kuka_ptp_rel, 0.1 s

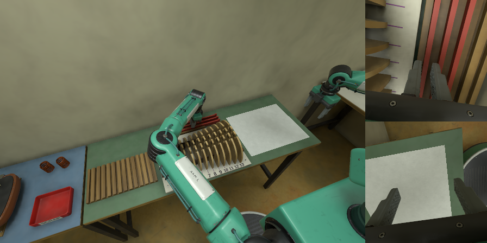R joints 132 71 -124 113 -76 91 -51, 493 -412 980, 0 0 -100, -100 1 0, 82. L joints 98 22 -108 69 97 -84 134, 721 172 855, -1 13 -99, 100 -1 -1, 15. Torso joints 529. Base. Camera 106 392 1646, 63 -17 -76, -31 -95 -5

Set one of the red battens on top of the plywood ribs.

L: PTP_REL {A1 -0.52, A2 -0.01, A3 -0.04, A4 -0.23, A5 -0.32, A6 0.38, A7 -0.11}
